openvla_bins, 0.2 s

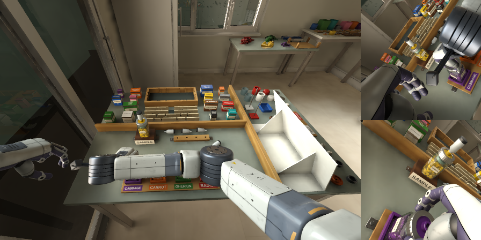R -222 195 611, 0 70 72, 5 -72 70, 48, tips 20 16 124, 24 75 125, 8 82 126, -10 43 56, -22 42 51. L -360 141 414, 0 70 72, -46 64 -62, 26, tips 15 -26 124, 23 -67 125, 6 -67 125, -10 -40 66, -21 -39 60. Base. Camera 698, 0 -70 -72

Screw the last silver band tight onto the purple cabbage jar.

128 128 128 129 128 127 154 127 121 128 128 135 128 128 135 128 128 127 129 128 128 128 128 128 128 128 128 128 69 128 128 128 128 128 128 128 128 128 128 128 128 128 128 128 128 128 128
